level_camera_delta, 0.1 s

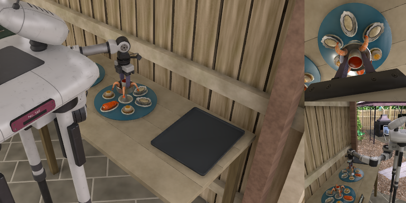R -145 929 1423, 0 100 0, 65 0 -76, 39. Base. Camera 1051, 0 60 80, 100 0 0

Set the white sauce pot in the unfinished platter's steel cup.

R500506500500500500515 B500500500
